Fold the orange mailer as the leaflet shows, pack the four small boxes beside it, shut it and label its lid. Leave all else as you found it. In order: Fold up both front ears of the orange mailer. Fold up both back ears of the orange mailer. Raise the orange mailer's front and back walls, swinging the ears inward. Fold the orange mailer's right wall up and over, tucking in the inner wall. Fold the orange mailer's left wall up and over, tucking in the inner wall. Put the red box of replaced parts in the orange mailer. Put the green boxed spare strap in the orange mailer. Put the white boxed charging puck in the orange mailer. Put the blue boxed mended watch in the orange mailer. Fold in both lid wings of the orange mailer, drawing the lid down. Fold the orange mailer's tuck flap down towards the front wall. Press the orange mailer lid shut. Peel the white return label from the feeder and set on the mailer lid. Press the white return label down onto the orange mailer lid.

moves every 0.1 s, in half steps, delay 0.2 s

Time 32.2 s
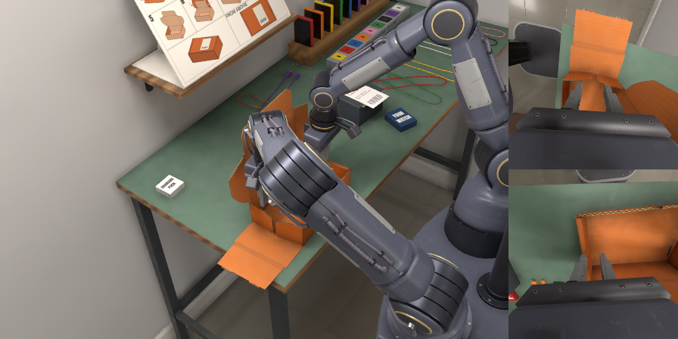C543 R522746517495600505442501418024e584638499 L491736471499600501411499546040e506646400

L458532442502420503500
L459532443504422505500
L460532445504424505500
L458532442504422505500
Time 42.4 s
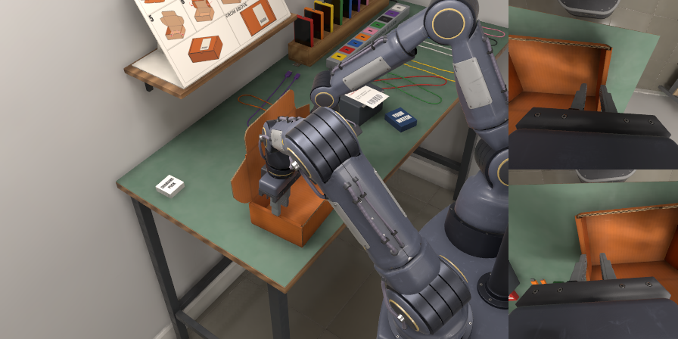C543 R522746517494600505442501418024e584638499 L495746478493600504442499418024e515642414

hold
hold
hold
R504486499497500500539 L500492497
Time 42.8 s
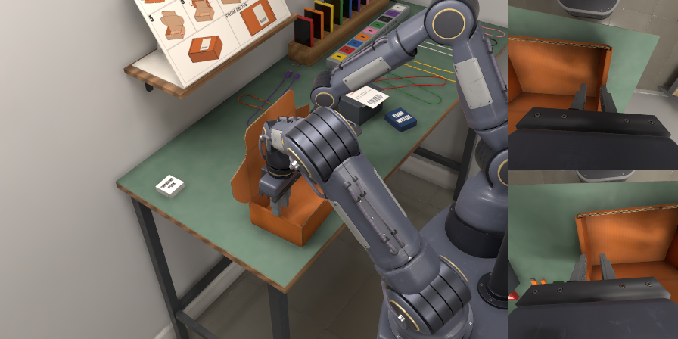C543 R522746517494600505442501418024e584638499 L495746478493600503442498418024e515643415

R504458499 L497458492503500498540
R503424500 L488422474506500501540
R508408504 L480408445508500504540
R514414519501500502500 L466438413509500506540
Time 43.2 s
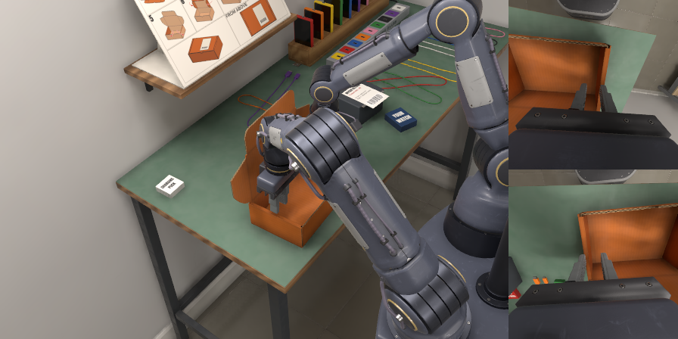C543 R522741518495600504442500418035e586637499 L494741478494600503442499419024e516642413

R520428537 L453476391509502509540
R531452559502502503500 L447498383510502510531
R543472580 L443502381511502512500
R549488588502502503500 L433512398513502511500
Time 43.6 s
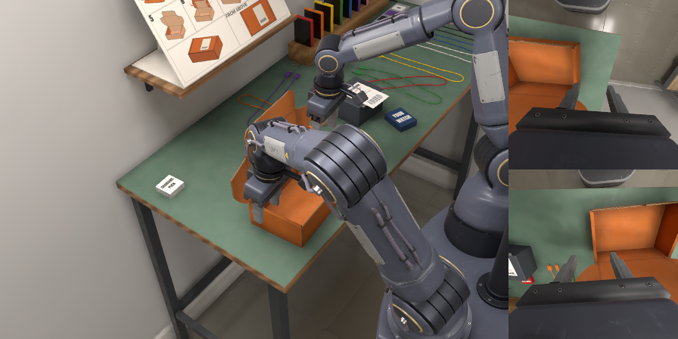C543 R525724523493600505442500418063e596633499 L486731459489599510441501419058e522635394

R550496592504502505500 L416526422513502511500
R549500595 L397544461510500510500
R549500595502500503500 L386556496510500510500
R545504596505500504500 L381562520511502512500
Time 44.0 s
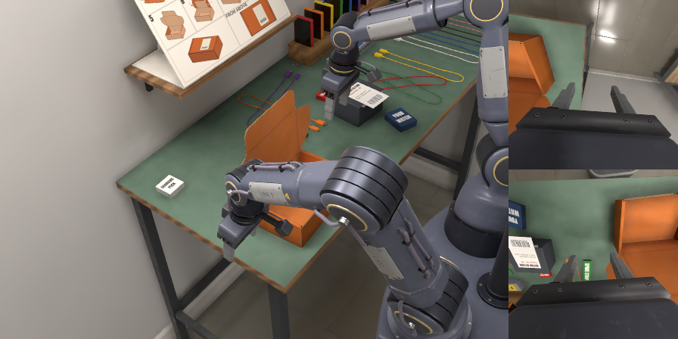C543 R536722544490599507441500419063e605633504 L468736440481596520440505420068e524635381

R541508597505502504500 L386560531511502512500
R529514595504502505500 L406544561511502512500
R519522595504502505500 L426526596513502511500
R505534595 L447510625514502512500
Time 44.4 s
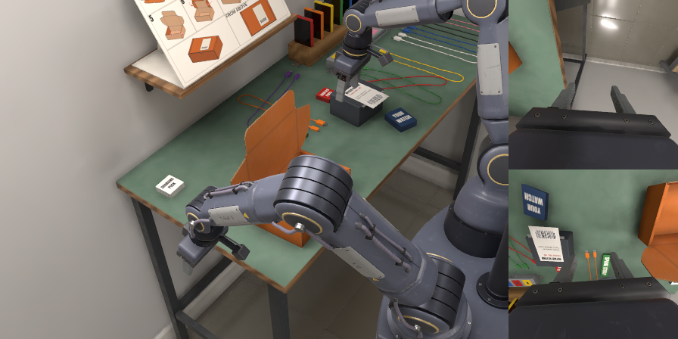C543 R543723562488599509441500420063e606635508 L447747444476593526439506421068e510642387

R489542594505500504500 L461500637514502512500
R481548593504500505500 L469494641511502512500
R480546589504502505500 L470494636510502510500
R480546589504502505500 L470494636513502511500
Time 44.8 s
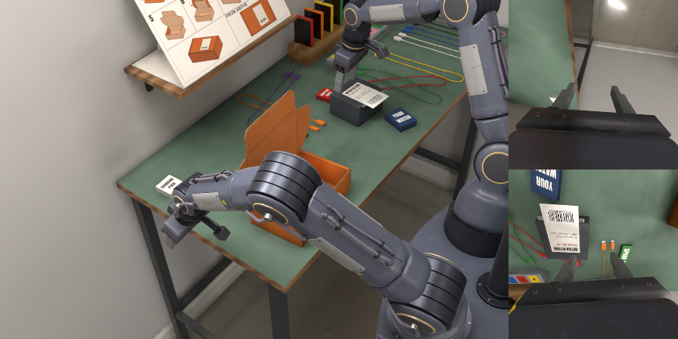C543 R543730582485598511440500420063e599641517 L436749469469589534437508423068e500651400

R479546587504500505500 L470494636513502511500
R481544583504500505500 L470494636513502511500
R483540575505502504500 L473494629511500509500
R486532562 L478494605510500507500
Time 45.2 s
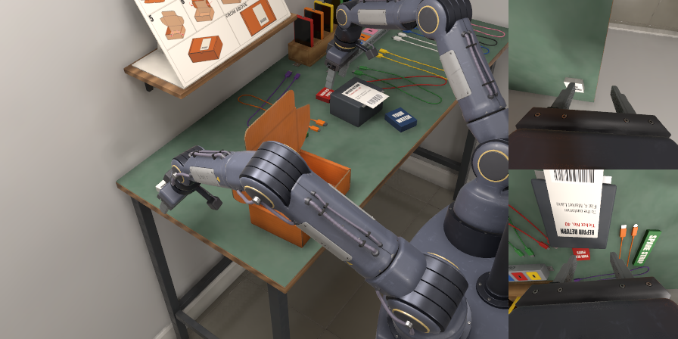C543 R539740600483598513440500420063e590654529 L429748496463583541436509424068e496661417

R490524547502500503500 L486494577508502507500
R495510524 L495496541
R499502506 L501498514504500502500
hold
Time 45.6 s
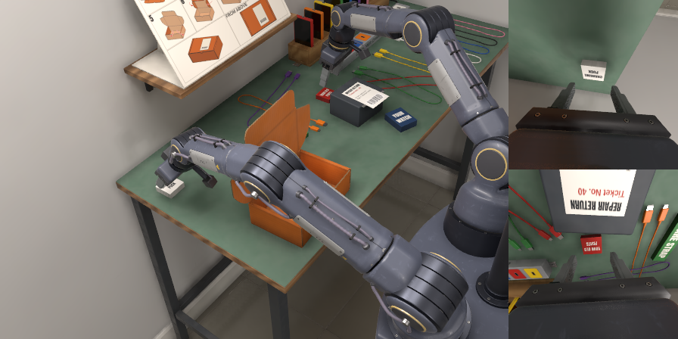C543 R536747613481597514439500420063e586667538 L424748516460579546434510425068e495673431

L500498497
hold
hold
hold
R502496496 L500500497
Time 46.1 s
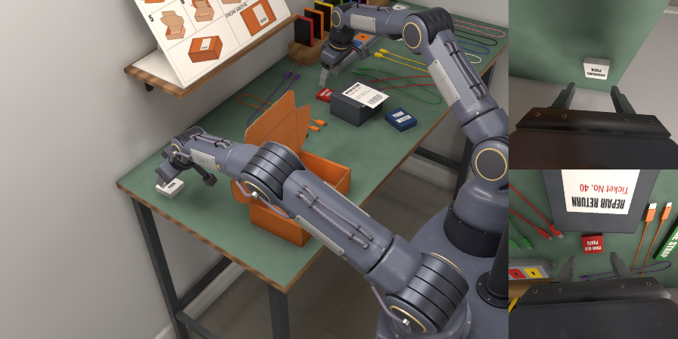C543 R536747613481597515439500420063e586668539 L424748517459578547435511425068e495674433

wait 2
R500498497 L502498496
hold
R499510498
R494534502 L500498497
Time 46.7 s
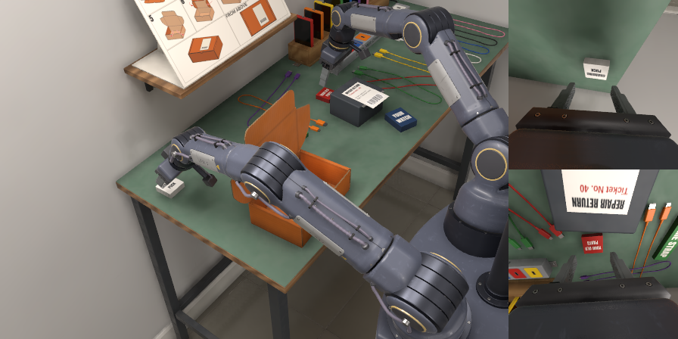C543 R536747613481597515439500420063e586668539 L424748517459578547435511425068e495674432

R492550503
R494550505
R495540504
R497536500
